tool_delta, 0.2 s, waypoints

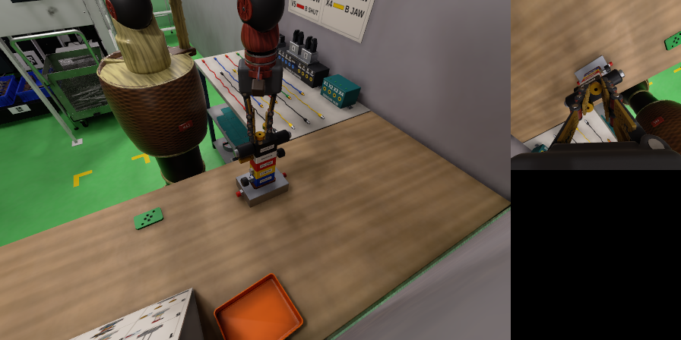R 11 379 476, 1 100 -1, -100 1 2, 24. Base. Camera 650, 0 74 67, 100 0 0

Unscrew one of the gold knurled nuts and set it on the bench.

R500501501500500449510
